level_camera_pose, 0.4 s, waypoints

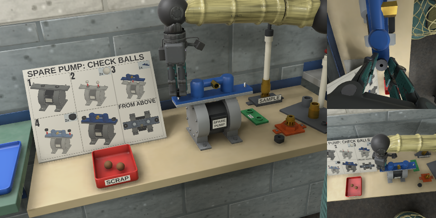R 14 411 956, 1 100 0, -11 0 -99, 29. Camera 1406, -3 45 89, 100 8 0
R504603489501600500489500401029

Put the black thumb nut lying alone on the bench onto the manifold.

R503604489500600500437500422019
